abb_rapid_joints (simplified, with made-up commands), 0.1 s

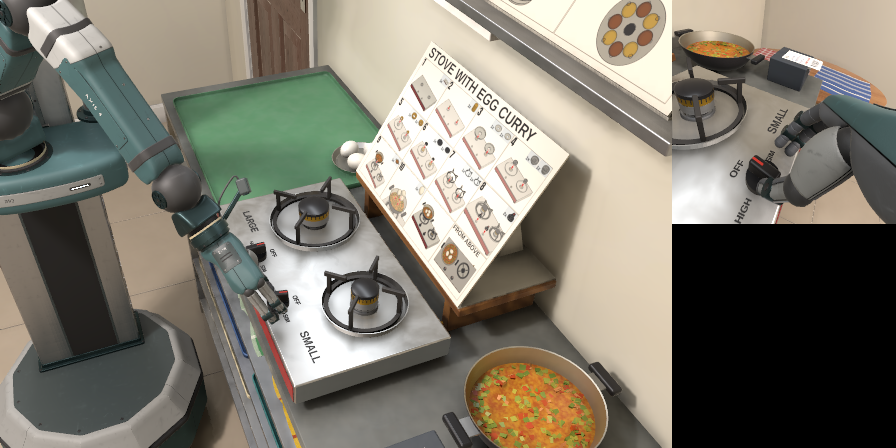R joints -32 34 102 -1 41, 594 369 96, 0 47 -88, 100 0 0, 40, tips 15 19 125, 22 74 125, 4 75 126. Torso joints 611. Base. Camera 1350 174 887, -72 29 -63, 37 93 0
MoveAbsJ [-31.7,34.2,102.1,-1.3,41.4], v10, fine, tool0;
g_MoveTo 40.2;
Set_thumb [15.3,19.1,124.5];
Set_index [21.5,74.0,125.2];
Set_middle [3.8,74.6,125.6];
Set_torso [611.2];
Set_base [0.0,0.0,0.0];

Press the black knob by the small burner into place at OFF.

MoveAbsJ [-31.7,34.2,102.1,-1.2,41.4], v10, fine, tool0;
g_MoveTo 40.4;
Set_thumb [15.6,19.4,124.6];
Set_index [21.5,73.8,125.1];
Set_middle [3.9,73.9,125.5];
Set_base [0.2,0.0,0.0];
